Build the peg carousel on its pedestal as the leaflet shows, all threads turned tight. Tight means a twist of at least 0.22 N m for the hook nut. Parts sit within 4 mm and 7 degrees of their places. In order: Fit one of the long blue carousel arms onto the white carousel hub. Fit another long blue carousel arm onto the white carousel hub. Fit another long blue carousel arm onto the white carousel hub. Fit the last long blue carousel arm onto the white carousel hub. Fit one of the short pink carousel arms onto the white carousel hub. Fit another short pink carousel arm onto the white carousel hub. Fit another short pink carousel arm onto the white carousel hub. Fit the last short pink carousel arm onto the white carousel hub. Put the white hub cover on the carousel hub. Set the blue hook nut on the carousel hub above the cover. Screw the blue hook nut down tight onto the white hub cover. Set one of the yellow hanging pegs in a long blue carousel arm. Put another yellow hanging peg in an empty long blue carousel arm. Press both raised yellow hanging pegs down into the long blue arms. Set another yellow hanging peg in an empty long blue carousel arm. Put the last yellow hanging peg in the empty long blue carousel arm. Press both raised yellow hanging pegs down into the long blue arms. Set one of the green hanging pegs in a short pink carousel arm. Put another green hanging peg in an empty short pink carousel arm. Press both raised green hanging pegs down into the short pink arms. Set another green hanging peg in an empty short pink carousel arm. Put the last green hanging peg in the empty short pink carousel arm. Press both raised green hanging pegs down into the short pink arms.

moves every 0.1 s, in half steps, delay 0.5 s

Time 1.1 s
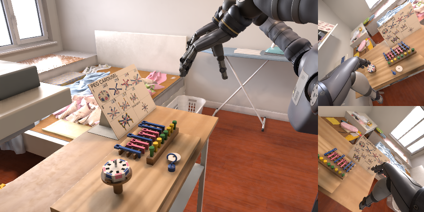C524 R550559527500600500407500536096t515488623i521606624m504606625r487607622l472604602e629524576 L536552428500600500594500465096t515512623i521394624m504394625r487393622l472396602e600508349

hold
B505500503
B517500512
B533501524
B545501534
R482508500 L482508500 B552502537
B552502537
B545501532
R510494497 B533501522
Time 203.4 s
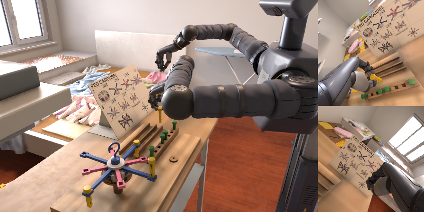C524 R506586549486599500404486524000t513541623i522548625m504550625r488551622l473553609e598546597 L499607489501600501598499481014t516468624i523439625m506439626r490459557l478459552e516565403

R489512366489462509500e431502464 L410482425498454500500t500489497
R490512368489462511500e428506459 L410484425498454500500
R490514370489462511500e428512455 L412490426498452498500t500488497i499506499m499508497
R490514368489462511500e427518449 L412494424498452498500t500486496i499506498
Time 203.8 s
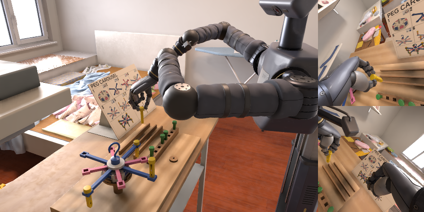C524 R504588521484598488401484497000t513541623i522548625m504550625r488551622l473553609e585544592 L480600472503600501599497516014t515469625i523439625m507439626r490457556l478458551e516562396

R490514368490464513500e426526441 L410498425498454500500t501486496
R490512370490464515500e429530434 L412506428498454500500
R490512372490466517500e435532434 L417512432498456500500
R490514372490466517500e438536427 L435524446498466500500
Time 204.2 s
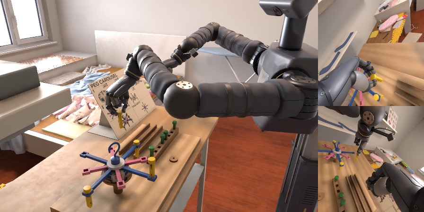C524 R503591491482595476408475470000t513541623i522548625m504550625r488551622l473553609e569545582 L461597455504600501586496550014t515468625i524439625m507439626r490457556l478458551e517559396

R488516371490466519500e441540419 L455536461498476500500
R488516369491466521500 L475536479498486500500
R490516368491466521500 L491526495
R490516368491466521500 L500514502t500488496m500507497
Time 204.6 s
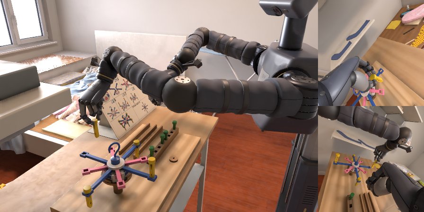C524 R501594461481591464422464448000t513541623i522548625m504550625r488551622l473553609e554550568 L442598439505600502564495577014t515468625i524440625m506439626r490457556l478458551e516558404

R488518371491468523500 Lt500490497i499504499m500506497
R488518389493474521500 L500500500
R491518414494480517500
R493518444496488513500 Lm500506498
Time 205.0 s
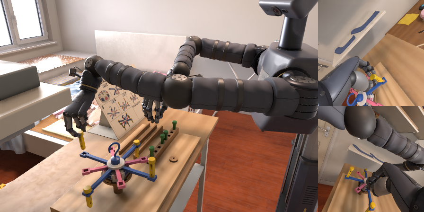C524 R499597432480586453444450433000t513541623i522548625m504550625r488551622l473553609e542558548 L435605433506600502554496584014t515468625i524440625m506439626r490457556l478458551e516561411

R494516468497494508500
R497510488
hold
R498500500500500500500
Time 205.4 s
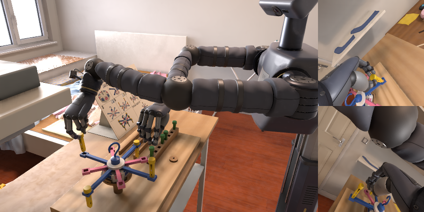C524 R498601405479580443469440427000t513541623i522548625m504550625r488551622l473553609e537564527 L435606433505600501554496584014t515468625i524440625m506439626r490457556l478458551e515561411

hold
R500500500
hold
hold
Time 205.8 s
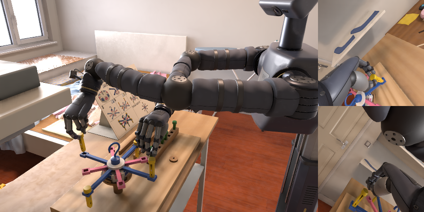C524 R497603402478579442471438427000t513541623i522548625m504550625r488551622l473553609e537567523 L435605433505600501554496584014t515468625i524439625m506439626r490457556l478458551e515561411

R502506502 L502506500498502498500
R502512502 L502514498
R502512502 L500514498
R500510500i500501500 L500510498
R500508500t501502500 L504510500499500504500
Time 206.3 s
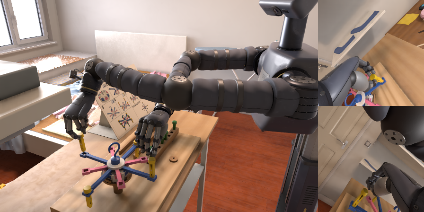C524 R497603402478579442471438427000t513541623i522548625m504550625r488551622l473553609e537567523 L435605433505600501554496584014t515468625i524439625m506439626r490457556l478458551e515561411

R502506500 L508510501497500508500
R502506500 L508508501497500508500
L504506501
Ri500502500 L502506502500500502500t501488497i499505498m500507497
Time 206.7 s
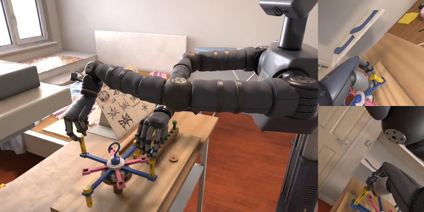C524 R497606402478579442471438427000t513541623i522549625m504550625r488551622l473553609e537569523 L435608433506600500555496584014t515468625i524439625m506439626r490457556l478458551e515563411

Rt501500499 L500504502t501487496i499506498
Lt501486496m499508497
hold
R498504500t500501500 L500504500
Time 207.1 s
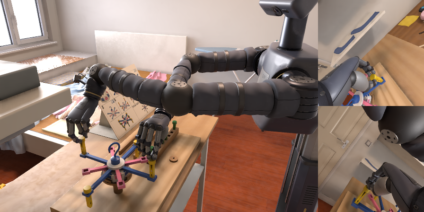C524 R498607402478579442471438427000t513542623i522548625m504550625r488551622l473553609e537570523 L437609433501600499555501584014t515468625i524439625m506439626r490457556l478458551e515564407

R500510498t500501500 L498512500
R500518498 L498520500498500498500
R500530500t501502499 L498532502
R498542502t501506498i500499499m500497499 L498544502498500496500
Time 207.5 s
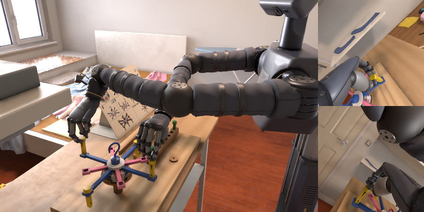C524 R498607402478579442471438427000t513541622i522548625m504550625r488551622l473553609e537570523 L437610433500600499555501584014t515468625i524440625m506439626r490457556l478458551e515564406

R498548502t501508497i500498499m501497498 L498550500
R496548500 L498548500
R496540500t500498500i501503500m500499499 L498542498
R498530500t500497501i501503501 L500532498
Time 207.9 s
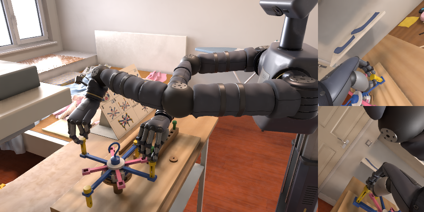C524 R498609402478579442471438427000t513542622i522548625m504550625r488551622l473553609e538574523 L437611433500600498555502584013t515468625i524440625m506440626r490457556l478458551e515566407

R498520500m500499500 L500522500
R498514500 L500516500
Rt500501500i500500499m500497499 L500512500
Rt501505498i500497498m500496498
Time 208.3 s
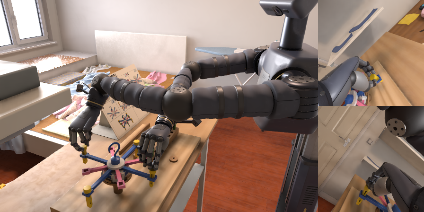C524 R498618402478579442471438427000t513544621i522548625m504551625r488551622l473553609e539582522 L436620433501600497555502584013t515468625i524440625m506440626r490457556l478458551e516570409

hold
Ri499498499
Rt502505499i499498499
Ri498497498
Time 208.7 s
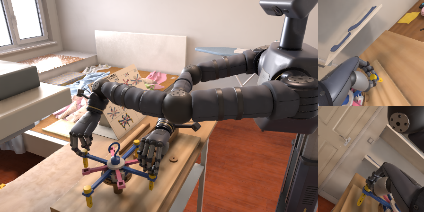C524 R498621403478578442472438427000t513545621i523550626m504551626r488551622l473553609e539583522 L437623433501600497555502584013t516468625i524440625m506440626r490457556l478458551e516571409

R496508499
R494510499t503505499 L500510498
R492510497m501495498
Rt503505499i499496498
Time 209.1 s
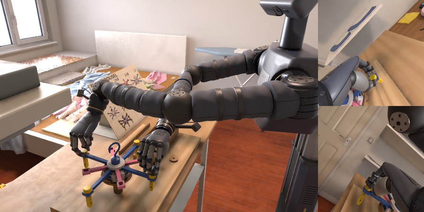C524 R498621403478578442471438427000t513546620i523548625m503551626r488551622l473553609e539584522 L437623433501600497555502584013t516468625i524440625m506440626r490457556l478458551e516572409

hold
Rt504506499i498495498
hold
hold
